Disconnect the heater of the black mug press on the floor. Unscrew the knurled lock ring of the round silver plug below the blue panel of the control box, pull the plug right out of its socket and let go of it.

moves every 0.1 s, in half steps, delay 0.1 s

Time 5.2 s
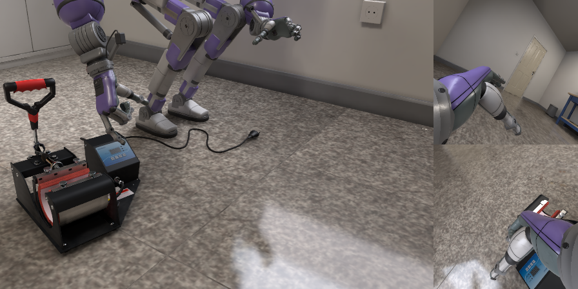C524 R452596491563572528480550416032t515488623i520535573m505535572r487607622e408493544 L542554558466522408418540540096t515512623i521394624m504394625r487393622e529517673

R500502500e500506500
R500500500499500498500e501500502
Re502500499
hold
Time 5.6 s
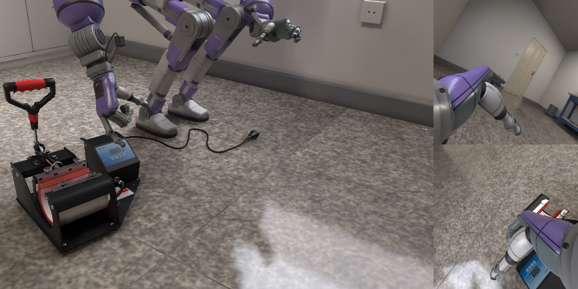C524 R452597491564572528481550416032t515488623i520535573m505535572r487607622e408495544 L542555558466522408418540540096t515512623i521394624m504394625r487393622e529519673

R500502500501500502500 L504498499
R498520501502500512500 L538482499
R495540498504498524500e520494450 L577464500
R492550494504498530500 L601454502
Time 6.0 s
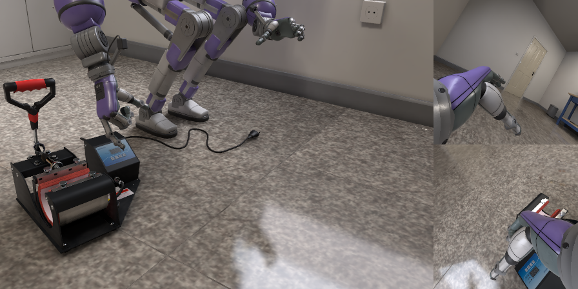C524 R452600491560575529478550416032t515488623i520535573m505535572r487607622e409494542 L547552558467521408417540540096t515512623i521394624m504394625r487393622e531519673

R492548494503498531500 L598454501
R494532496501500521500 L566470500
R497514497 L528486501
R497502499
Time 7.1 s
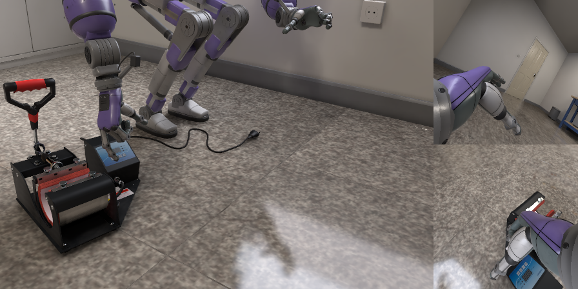C524 R450608490546583531471547417032t515488623i520535573m505535572r487607622e415496535 L563545558466522408418540540096t515512623i521394624m504394625r487393622e543515675

hold
R500504500e501500491 L500504500
R500516500501500502500e504504482 L500518500e500516500
R500532500e508516474 L500534500e502532499
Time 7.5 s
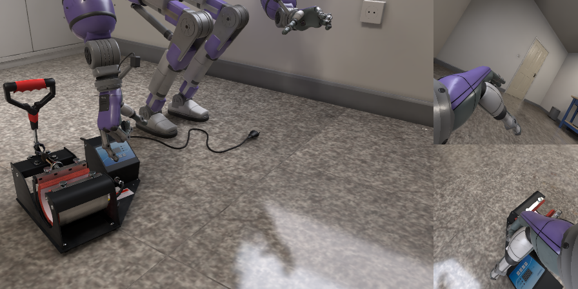C524 R450609490546583531470547417032t515488623i520535573m505535572r487607622e415496534 L563546558466522408418540540096t515512623i521394624m504394625r487393622e543515675

R500546500e512530474 L502548499e501542497
R501552497e519536476 L502552499e501542496
R500548500e518534479 L500546500e501540496
R501540497e515530482 L500538500e501536497
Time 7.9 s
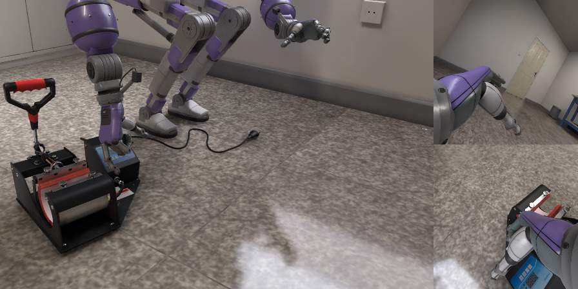C524 R450619490545584531470547417032t515488623i520535573m505535572r487607622e418502529 L563556558466522408418540540096t515512623i521394624m504394625r487393622e543523674

R500538500e514530485 L500536500e501532497
R500536500e514528485 L500534500e501530497
R500526500e508518487 L498524501e500524500
Re504508492 L500512500e498512501
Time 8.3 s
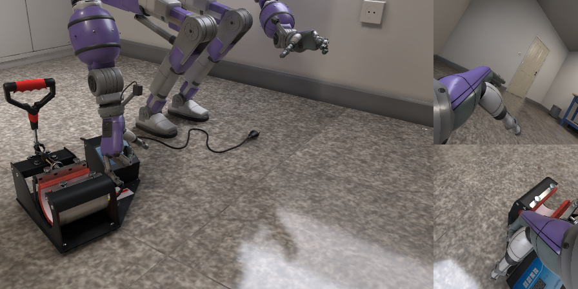C524 R450627490545584531470547417032t515488623i520535573m505535572r487607622e421508526 L563563558466522408418540540096t515512623i521394624m504394625r487393622e543530674

hold
L500500500
hold
hold
R506502511504502505500
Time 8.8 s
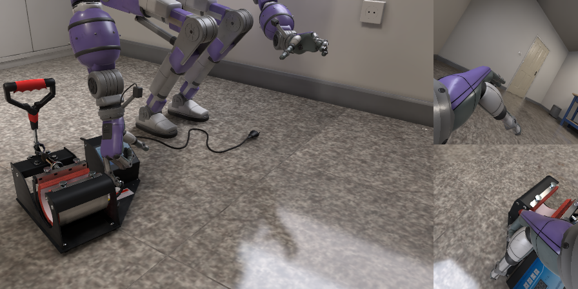C524 R450627490545584531470547417032t515488623i520535573m505535572r487607622e421509525 L563564558466522408418540540096t515512623i521394624m504394625r487393622e543532674

R504502511507504514500
R499500509506508523500
R500500506508510527500
R502504512509510531500
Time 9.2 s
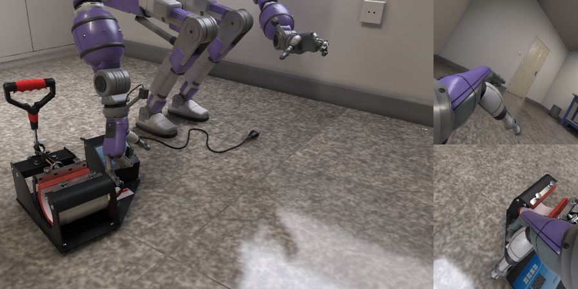C524 R450627492539586533463547420032t515488623i520535573m505535572r487607622e419511529 L563564558466522408418540540096t515512623i521394624m504394625r487393622e543532674

R505506513510510533500
R503508514510512533500
R504512516512512534500
R501516515512510534500
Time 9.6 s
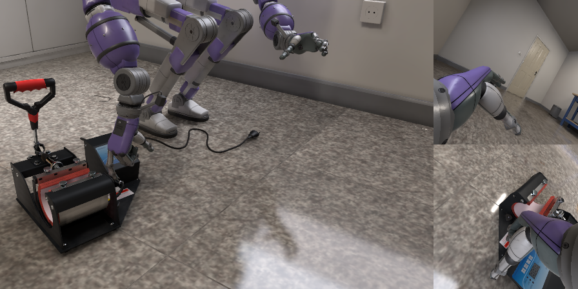C524 R450629495521591536447542426032t515488623i520535573m505535572r487607622e423515530 L563564558466522408418540540096t515512623i521394624m504394625r487393622e543532674

R501518515512510534500
R500518517510510533500
R506522528506508521500
R512524538
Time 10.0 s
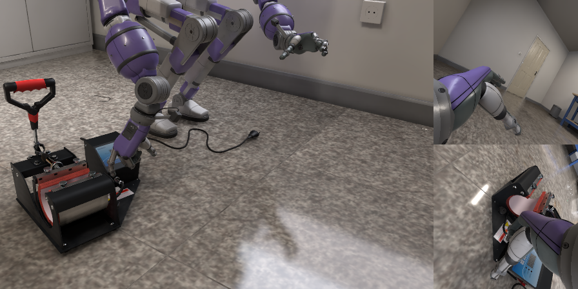C524 R449632498502591542432532434032t515488623i520535573m505535572r487607622e433521529 L563564558466522408418540540096t515512623i521394624m504394625r487393622e543532674

R502528525501500502500
R491530505e527512499
R493534505e535514498
R504538516e539516503
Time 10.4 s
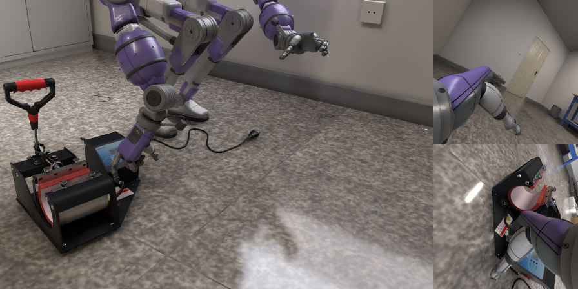C524 R449637502499590543430530435032t515488623i520535573m505535572r488608621e439525531 L563564558466522408418540540096t515512623i521394624m504394625r487393622e543532674

R496530506e532512499
R479512482
R479482476
R495456487
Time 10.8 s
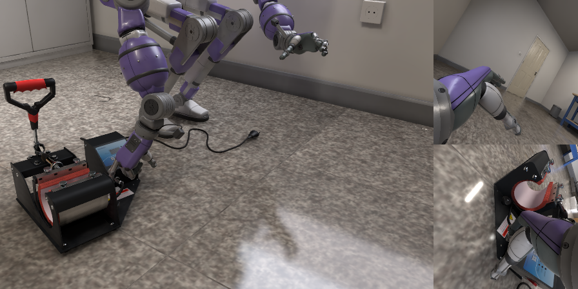C524 R447642502499590543430530435032t515488623i520535573m505535572r488609621e445527530 L563564558466522408418540540096t515512623i521394624m504394625r487393622e543532674

R518460508
R530480525
R518506519
R497522503
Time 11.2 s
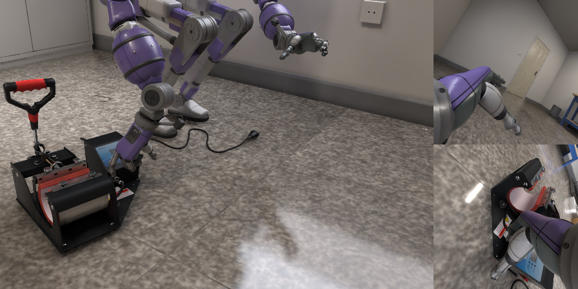C524 R449636502499590543430530435032t515488623i520535573m505535572r488608621e437522528 L563564558466522408418540540096t515512623i521394624m504394625r487393622e543531674

R495532504
R504540516
R495530504
R479516484
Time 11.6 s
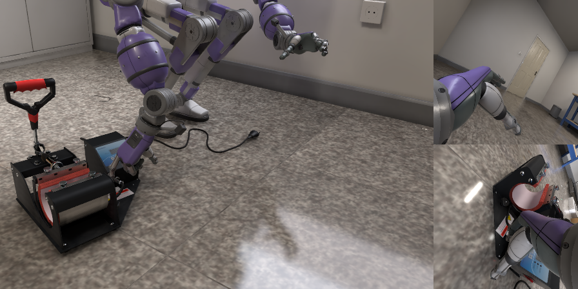C524 R449641503498590543430529435032t515488623i520535573m505535572r487616618e442525530 L563564558466522408418540540096t515512623i521394624m504394625r487393622e543531674

R483494483
R502480495
R510482503
hold
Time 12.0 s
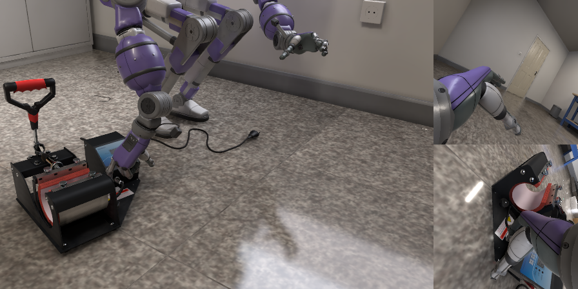C524 R447641501499590543430530435032t515488623i520535573m505535572r488608621e442525529 L563564558466522408418540540096t515512623i521394624m504394625r487393622e543531674

hold
hold
R496486495
R495476493
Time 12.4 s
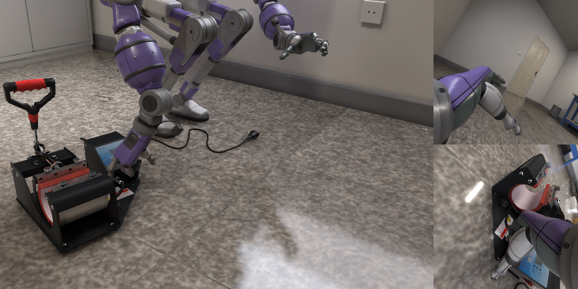C524 R447639501499590543430530435032t515488623i520535573m505535572r488609621e441524529 L563564558466522408418540540096t515512623i521394624m504394625r487393622e543531674

R511476507
R527490522
R514508516
R495524504
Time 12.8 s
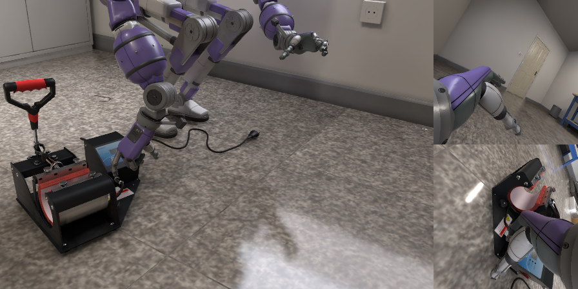C524 R450636503499590543430530435032t515488623i520535573m505535572r488607621e437522527 L563564558466522408418540540096t515512623i521394624m504394625r487393622e543531674

R496534506
R504540516
R493530505
R479512482
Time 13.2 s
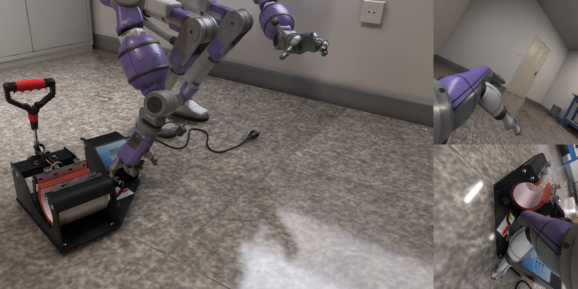C524 R449642503498590543430529435032t515488623i520535573m505535572r487617618e443525529 L563564558466522408418540540096t515512623i521394624m504394625r487393622e543531674

R481478477
R498456488
R519462510
R530482525e481494505
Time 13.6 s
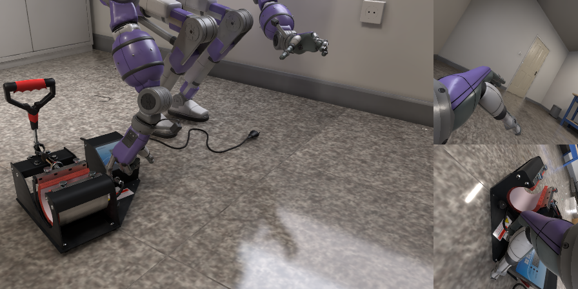C524 R447637500499590543430530435032t515488623i520535573m505535572r488607621e439523528 L563564558466522408418540540096t515512623i521394624m504394625r487393622e543531674

R514506516
R497524503
R495534504
R504540518
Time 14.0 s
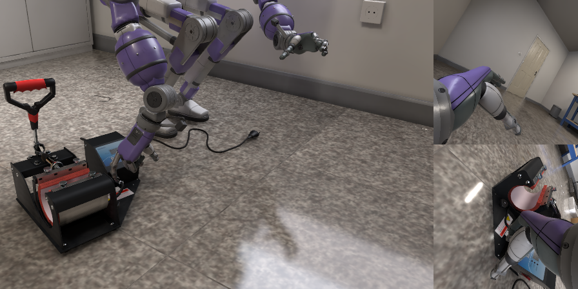C524 R449638502498590543430529435032t515488623i520535573m505535572r488609620e439523528 L563564558466522408418540540096t515512623i521394624m504394625r487393622e543531674

R492532503
R478512480
R481480477
R498456488
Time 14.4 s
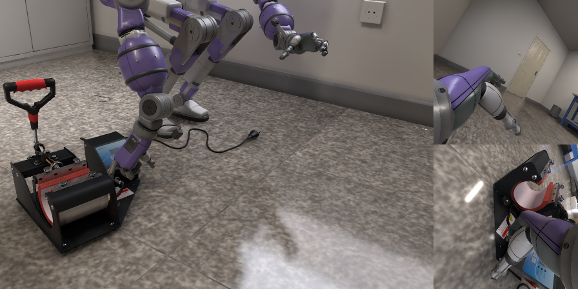C524 R446642501499590543430530435032t515488623i520535573m505535572r488608621e445526530 L563564558466522408418540540096t515512623i521394624m504394625r487393622e543531674

R519462512
R530482523
R514506516
R494524502
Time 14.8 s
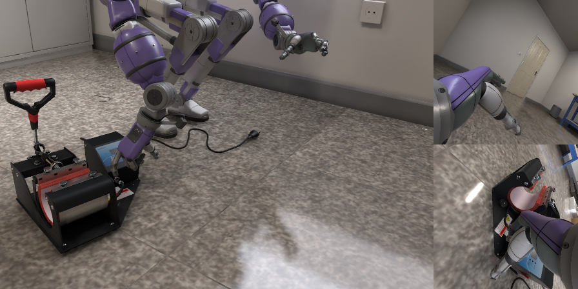C524 R450636503499590543430530435032t515488623i520535573m505535572r488608621e437522528 L563564558466522408418540540096t515512623i521394624m504394625r487393622e543531674

R496534506
R505540515
R493530505
R477512483
